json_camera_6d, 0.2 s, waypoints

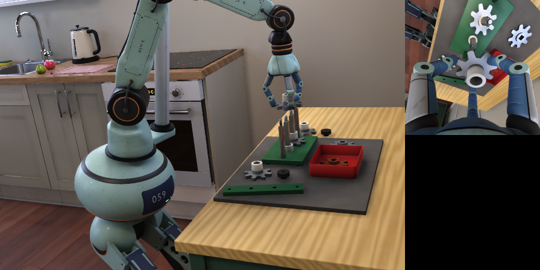R 253 -99 1441, 13 94 31, 90 2 -43, 61, tips 0 -39 147, 32 20 146, -33 20 146. Base. Camera 587, -12 -94 -31
{"arm": {"position": [0.253, -0.099, 1.441], "rotation": [0.415, -0.333, 0.847, 0.901, 0.022, -0.434], "gripper": 0.061, "thumb": [0.000, -0.039, 0.147], "index": [0.032, 0.020, 0.146], "middle": [-0.033, 0.020, 0.146]}, "base": [0.000, 0.000, 0.000]}

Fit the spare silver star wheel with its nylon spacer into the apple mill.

{"arm": {"position": [0.250, -0.092, 1.465], "rotation": [0.410, -0.337, 0.848, 0.904, 0.022, -0.428], "gripper": 0.046, "thumb": [0.000, -0.024, 0.143], "index": [0.028, 0.008, 0.144], "middle": [-0.031, 0.010, 0.144]}, "base": [0.000, 0.000, 0.000]}
